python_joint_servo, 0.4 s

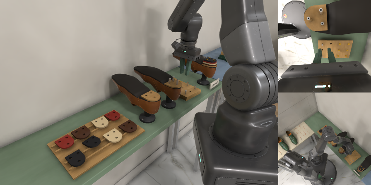R joints 63 35 103 1 42 -115, 189 -390 146, 0 1 -100, 78 -62 0, 20. Torso joints 508. Camera 305 464 519, 10 -86 -50, -99 -12 0
arm.servo_j([1.095, 0.603, 1.804, 0.012, 0.741, -2.000])
arm.gripper.move(0.020)
torso.move(0.508)

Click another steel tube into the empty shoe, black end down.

arm.servo_j([1.226, 0.787, 1.636, 0.004, 0.715, -2.124])
